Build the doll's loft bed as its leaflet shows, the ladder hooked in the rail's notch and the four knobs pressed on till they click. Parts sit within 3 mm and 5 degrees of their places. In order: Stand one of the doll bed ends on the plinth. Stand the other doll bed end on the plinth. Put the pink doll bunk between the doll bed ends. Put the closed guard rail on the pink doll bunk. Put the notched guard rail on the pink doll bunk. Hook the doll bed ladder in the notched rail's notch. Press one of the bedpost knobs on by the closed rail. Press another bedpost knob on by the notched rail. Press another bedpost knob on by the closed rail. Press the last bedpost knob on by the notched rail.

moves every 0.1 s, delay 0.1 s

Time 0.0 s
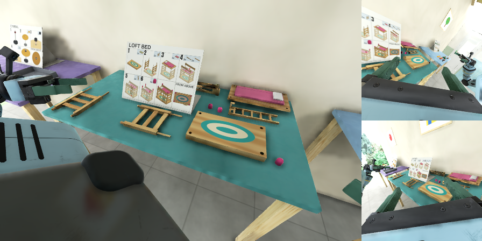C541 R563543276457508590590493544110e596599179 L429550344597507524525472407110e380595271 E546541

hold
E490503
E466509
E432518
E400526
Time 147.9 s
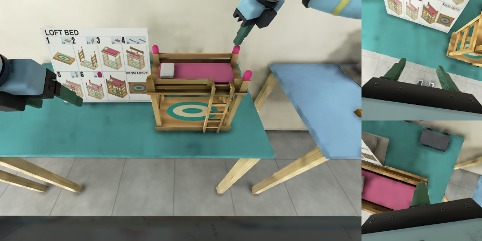C553 R545556370485594530587498550000e595519290 L430561307499591543600500504070e364534253 E500553

R509479474503498497513 L487473508503508499487
R516485460504498495500 L484468510504509498500
R520491451504497494515 L483466511504510498493
R522494446504496494500 L485469510503509498500
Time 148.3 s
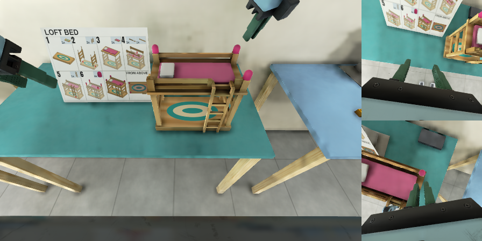C553 R551549355489593535585490552021e609515281 L423548311507588547600497491050e361532248 E500553

R521493445504496494509 L489475508503507499497
R521493444504497493500 L492483506502505500500
R522493445504497493508e531498465 L494490504501503500500
R522494446504497493500e529499464 L497495502501502499500
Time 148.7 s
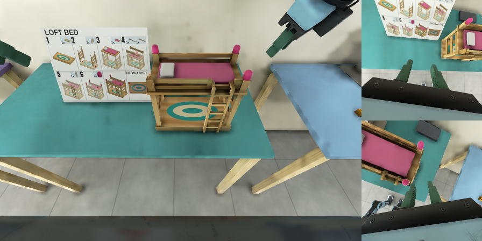C553 R559546335496591540581480555037e621515271 L420540314511587548598497483047e361531247 E500553

R520494448503497494505e525501466 L498497501
R517494455503497495500
R514496464502497495500
R510497476501498496500
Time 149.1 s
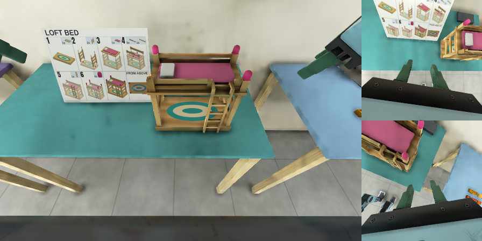C553 R568544313501589546576469557043e634516254 L419539314513586549598496482047e361532247 E500553

R506498485500499498503
R504499491500500499500
R502499495
hold
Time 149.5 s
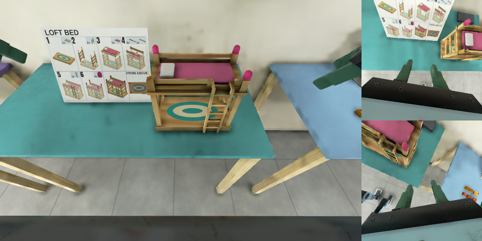C553 R570543308503588547575467558046e636517251 L419539314513586549598496482047e361532246 E500553

hold
R500500500
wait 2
B501501499
B502504498
B503508496
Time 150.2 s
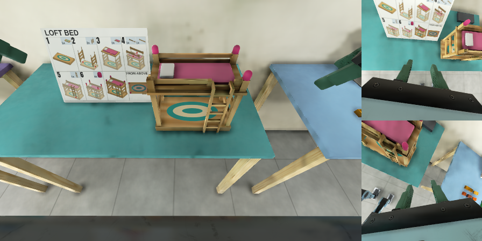C553 R570543308503588547575467558046e636517251 L419539314512586549598496482047e361532246 E500553

B505512495
L499500500 B506515493
B507517492
B508520490
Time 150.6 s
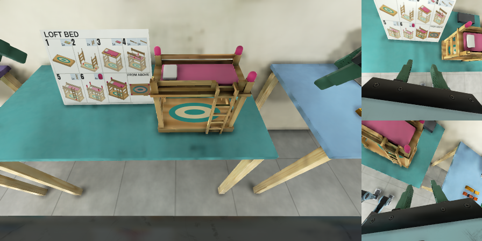C553 R570543308503588547575467558046e636517251 L419539314512586549598496482047e361531247 E500553

B510523489
B511525488
B512527487
B513530485
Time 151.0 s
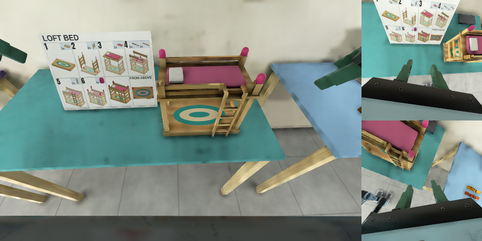C553 R570543308503588547575467558046e636517251 L419539314512586549598496482047e361531247 E500553

B514532484
B514534483
B515535483
B516537482
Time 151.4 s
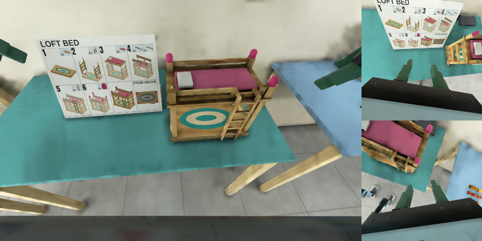C553 R570543308503588547575467558046e637517251 L419539314512586549598496482047e362531245 E500553

B517538481
B517539481
B517539481
B517539481
